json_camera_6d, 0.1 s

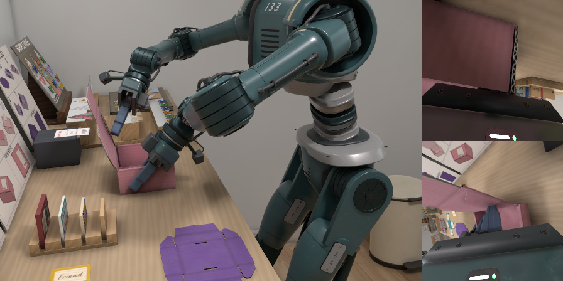R -234 -25 1253, -30 88 -36, -14 34 93, 0. L -171 96 1145, -64 76 9, 21 29 -94, 9. Base. Camera 451, -5 -95 -30
{"right": {"position": [-0.234, -0.025, 1.253], "rotation": [-0.945, -0.327, -0.022, -0.139, 0.337, 0.931], "gripper": 0.000}, "left": {"position": [-0.171, 0.096, 1.145], "rotation": [0.736, 0.584, 0.341, 0.205, 0.287, -0.936], "gripper": 0.009}, "base": [0.000, 0.000, 0.000]}

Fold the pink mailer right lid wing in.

{"right": {"position": [-0.209, -0.029, 1.266], "rotation": [-0.964, -0.263, -0.035, -0.135, 0.374, 0.918], "gripper": 0.000}, "left": {"position": [-0.171, 0.103, 1.147], "rotation": [0.728, 0.597, 0.338, 0.199, 0.288, -0.937], "gripper": 0.008}, "base": [0.000, 0.000, 0.000]}
